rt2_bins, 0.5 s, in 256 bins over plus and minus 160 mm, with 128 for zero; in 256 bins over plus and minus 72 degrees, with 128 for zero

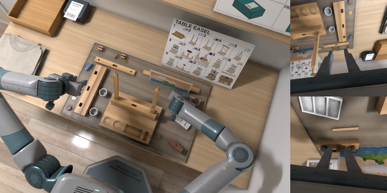R 695 -159 57, 49 -9 -87, 18 98 0, 40. L 471 295 336, 47 3 -88, -7 100 0, 38. Camera 235 -135 1455, 25 12 -96, 43 -90 0

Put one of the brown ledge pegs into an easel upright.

0 128 128 128 128 128 128 255 128 128 128 128 128 128 179
